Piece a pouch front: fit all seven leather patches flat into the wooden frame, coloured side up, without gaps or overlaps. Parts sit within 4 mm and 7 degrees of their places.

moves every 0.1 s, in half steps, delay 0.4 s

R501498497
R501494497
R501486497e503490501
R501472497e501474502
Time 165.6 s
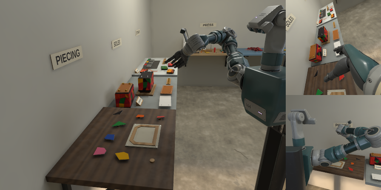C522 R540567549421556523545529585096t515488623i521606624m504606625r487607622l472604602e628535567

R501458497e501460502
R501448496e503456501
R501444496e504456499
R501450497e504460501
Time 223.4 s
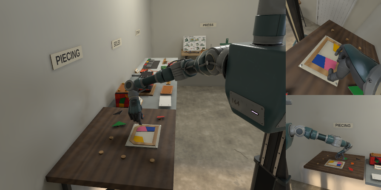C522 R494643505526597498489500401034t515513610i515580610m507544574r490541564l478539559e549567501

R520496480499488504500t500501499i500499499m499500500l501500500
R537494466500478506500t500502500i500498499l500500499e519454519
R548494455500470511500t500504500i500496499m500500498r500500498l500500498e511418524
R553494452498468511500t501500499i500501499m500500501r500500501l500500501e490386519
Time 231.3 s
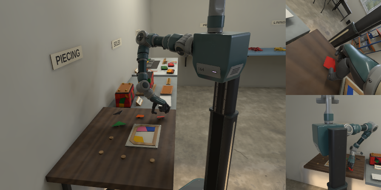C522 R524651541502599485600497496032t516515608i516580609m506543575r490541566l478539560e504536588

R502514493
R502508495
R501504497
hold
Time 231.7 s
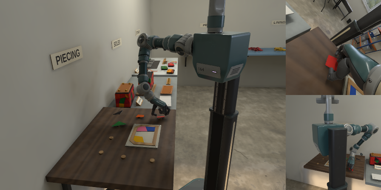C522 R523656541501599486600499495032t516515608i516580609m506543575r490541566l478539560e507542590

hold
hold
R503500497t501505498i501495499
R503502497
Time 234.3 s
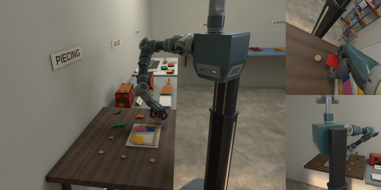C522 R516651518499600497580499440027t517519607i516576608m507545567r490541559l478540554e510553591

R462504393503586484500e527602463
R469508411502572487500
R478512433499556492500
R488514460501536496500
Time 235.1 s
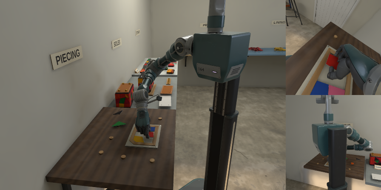C522 R502651478519598496481500402027t517519607i516576608m507545567r490541559l478540554e519589580

hold
hold
hold
hold
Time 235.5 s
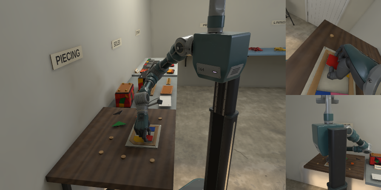C522 R501654476519598495475500403027t517519607i516576608m507545567r490541559l478540554e520591579

hold
R502504499496496499500
R500506500492494501500
R500506500492496501500
R503504501
R504504499
R504504499
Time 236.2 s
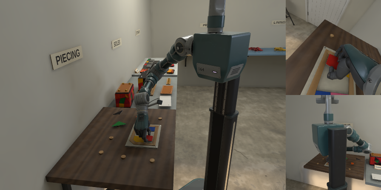C522 R501654476519598492478497403027t517519607i516576608m507545567r490541559l478540554e520590579

R502506499
R502506499
hold
R503500497
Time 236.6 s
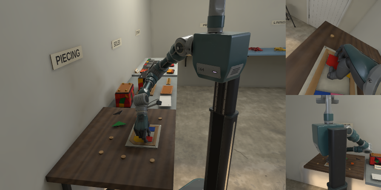C522 R501655476519598491478495403027t517519607i516576608m507545567r490541559l478540554e520590579

hold
R503500497
hold
hold
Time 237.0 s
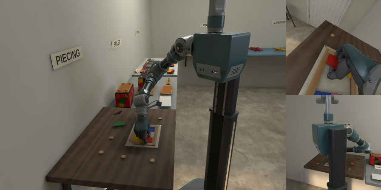C522 R501656476519598491478495403027t517519607i516576608m507545567r490541559l478540554e520591579

R502500499
hold
Rt500502500i501497499l500500499
Rt500501500i500499500l500500499
Rt500499500i500501500l500500501
Rt499499500l500500501
Rt499498500i500503500
Rt500498500
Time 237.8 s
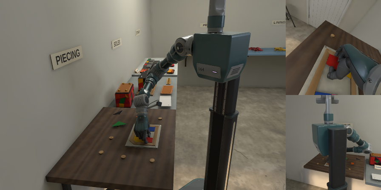C522 R501656475519598491478495403027t517518607i516575608m507545567r490541559l478540553e520591579

Ri499503500
hold
hold
hold
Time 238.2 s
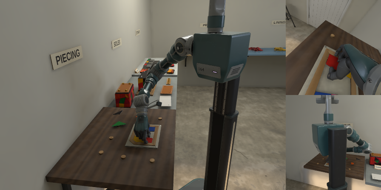C522 R501656475519598491478495403030t517516607i516578607m507545567r490541559l478540554e520591579

R502498499
Ri500501501
R504496499
R504492499i500499500m500499503r500500502l500500502
R502488499m500499504
R502486499m500499505
R502484499t499500500m500500504r500500502l501500502
R504488499m500500503
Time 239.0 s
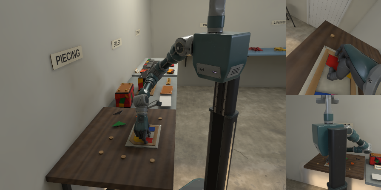C522 R501655475519598491478495403030t517516607i516579608m507544568r490541560l478540555e520591579

Rr500500502
Rr500500502l500500501
Rm500500501l500500501
R503496501t500498501i500501501r500500502
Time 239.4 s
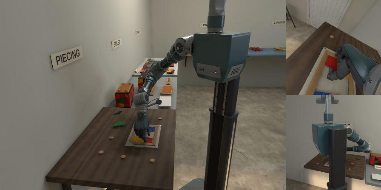C522 R501653475519598491478495403030t516516607i516578608m507543573r490541562l478540557e520589580

R501484510501508504500l500499501
R499472526502516506500r500499501
R499468551506532511500r500499501
R496470573510548516500
R494476591514562521500
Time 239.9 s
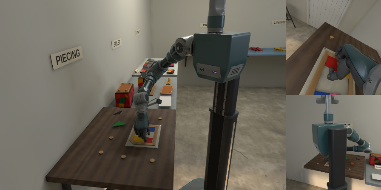C522 R501652476518598491476495403031t516515608i516579608m507543574r490541565l478540559e520588581

R490480603517570524500
R486484617523578524500
R485488624529582522500
R483494627532586518500
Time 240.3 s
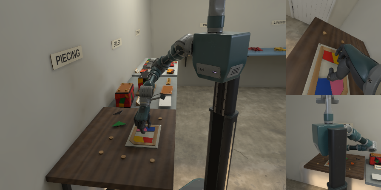C522 R499646490506600492449496414032t516514608i516579609m507543574r490540566l478539559e532582592

R482500628534586513500
R480506624534584507500
R478512618535580502500
R482520598529568498500e506550451
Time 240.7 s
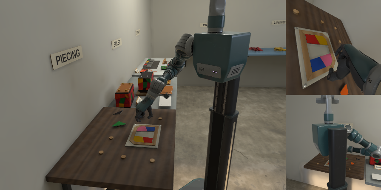C522 R495643515492599510411497454032t516514608i516579609m507543574r490540566l478539559e563588593

R485524577524554496500e490540461
R490526550518536496500e488528472
R497526527510520499500e493518481
R499522509504508499500
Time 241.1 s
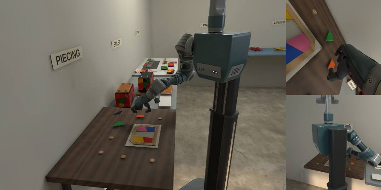C522 R491645541503594535401499511032t516514608i516579609m507543574r490540566l478539559e573599583

R501514502
R501508497502500499500
hold
hold
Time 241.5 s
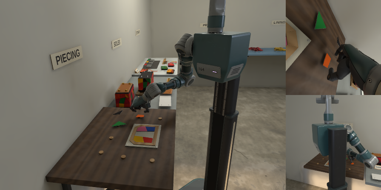C522 R490649547509591540403500524032t516514608i516579609m507543574r490540566l478539559e572603579

hold
hold
hold
hold
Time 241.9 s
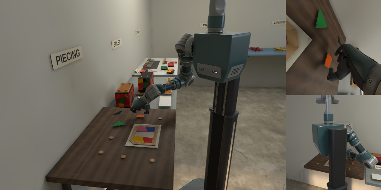C522 R490651547509591540403500524032t516514608i516579609m507543574r490540566l478539559e572603578

R499508498
R499518498501502502500
R499522498
R499518496
R499514498
R499510498
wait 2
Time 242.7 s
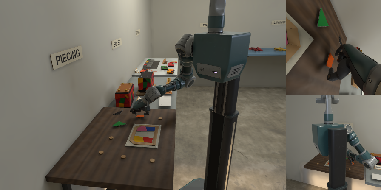C522 R490654547509591540403499524032t516514608i516579609m507543574r490540566l478539559e572604577

hold
hold
hold
hold
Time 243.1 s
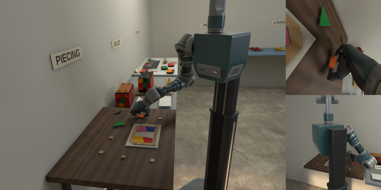C522 R490656547509591540403499524032t516514608i516579609m507543574r490540566l478539559e572604577

hold
Rt501505499i501495499
R502500499
R502502499
Rt500503499i500495500
Rt500501499i500498499
Rt500503499i500497499m500500497r500500498l501500498
Rr500500497
Ri500497499m500500497l501501497
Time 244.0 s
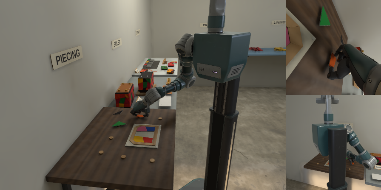C522 R490656547509591540403499524025t516518607i516574608m507543574r490540566l478539559e572604577

Rm500500497r500500497
Rm500500497r500500497l500500498
Rm500500497l500500498
R500498500
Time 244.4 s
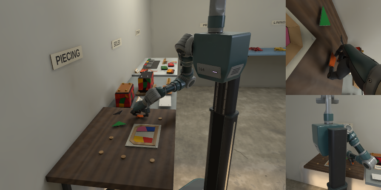C522 R490656547509591540403499524025t516519606i516574607m507544571r490540563l479540557e572604577

R501494497500498500500m500501498r500501498
R500486487500490500500
R501480472500478500500
R501478449500458500500e482474532
R501480425500438500500e469464543
R498482405500418500500e452456551
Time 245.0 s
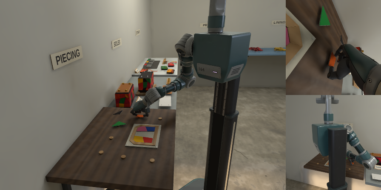C522 R490655547509591540403499523025t516519606i516574607m507544567r491540560l479540554e572604577

R498486393498408501500e435452551
R498490388498402501500e415448547
R498494386497402499500e395446539
R498498386499402498500e380446526
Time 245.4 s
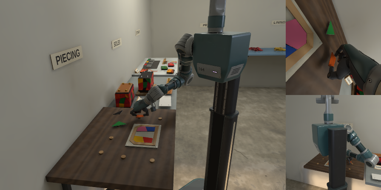C522 R489650533492591541402499482025t516519606i516574607m507545567r491541559l479540554e566598585

R497502391498404501500e370444510
R497506408498416501500e382452497
R495510427497432499500
R498512452497456499500
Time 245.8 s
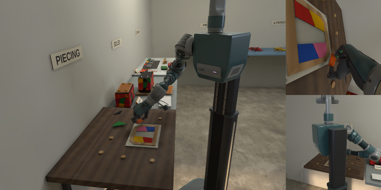C522 R488649510468591527435500424025t516519606i516574607m507545567r491541559l479540554e546588592

R497512473498476501500
R500510487
R501508496
hold
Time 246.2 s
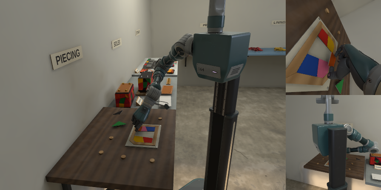C522 R487651494459591509478500402025t516519606i516574607m507545567r491541559l479540554e527581590

R502502499
hold
hold
hold
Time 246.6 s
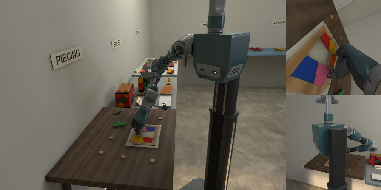C522 R486653493459591507482499402025t516519606i516574607m507545567r491541559l479540554e526582589

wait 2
R502502499500496500500
R500504500500494500500
R500508500
R502508499500498500500
R501508497
R501506497
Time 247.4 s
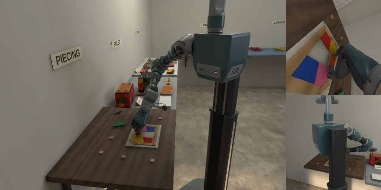C522 R486653492459591506483499401025t516519606i516574607m507545567r491541559l479540554e526581589

R499504498
hold
hold
R500500500
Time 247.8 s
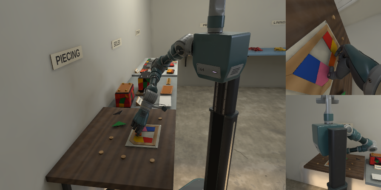C522 R486655492459591505485499401025t516519606i516574607m507545567r491541559l479540554e526582589

hold
hold
hold
hold
hold
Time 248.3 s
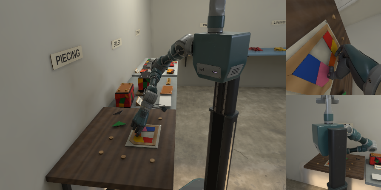C522 R486655493459591505485499401025t516519606i516574607m507545567r491541559l479540554e525582589

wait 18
Rt500502500l500501499
Rt500501500i500499500l500501500
Rt500499500i500501500l500500501
Rt500498500i500502500l500499501
Ri500503500l500499500
Rt499498501
Rt500498501
hold
Rt500499500
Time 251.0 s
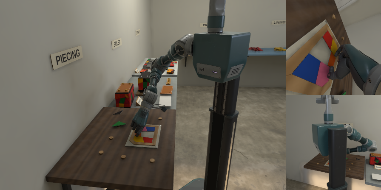C522 R486655493459591505485499401028t516517607i516576607m507545567r491541559l478540554e526582589

Rt500499500
hold
R502500499t501499500
R502498499
R502494499
R501488497
R501484497m500499503r500500502l501500502
R501484497m500499505r500500504
R504490499m500500505l500500502
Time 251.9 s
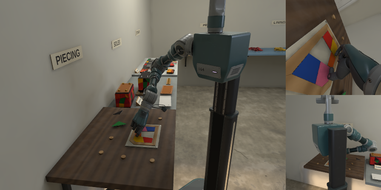C522 R486655493459591505485499401030t516516607i516577607m507545567r491541559l478540554e525582589

Rm500500504r499500503l500500502
Rm500500503
Rr500500502l500500502
Rr500500502l500500502
